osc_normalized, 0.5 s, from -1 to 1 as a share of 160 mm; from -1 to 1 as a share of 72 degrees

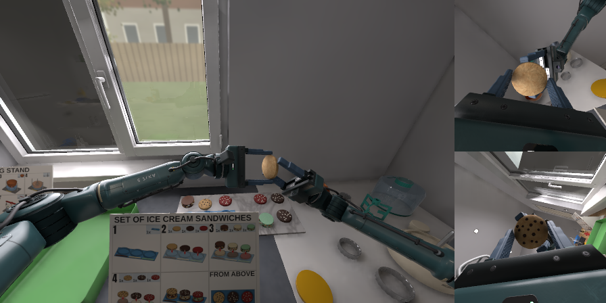R 479 -168 371, 32 81 49, 50 29 -81, 69. L 476 -146 377, 6 -99 -11, -56 5 -82, 71. Base. Head -4 28. Camera 120 -6 621, 88 -6 -47, -7 -100 0

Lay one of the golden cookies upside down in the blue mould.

[0.000, 0.000, 0.000, 0.000, 0.000, 0.000, -0.45, 0.000, -0.001, 0.002, 0.000, 0.000, 0.000, -0.21, 0.000, 0.000, 0.000, 0.000, 0.000]
